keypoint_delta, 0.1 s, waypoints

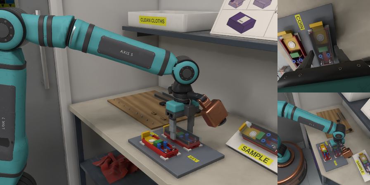R 142 439 893, 0 100 0, 83 0 55, 67. Camera 482, -1 31 95, 100 2 0

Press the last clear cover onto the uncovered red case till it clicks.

R498498499502500500502499500
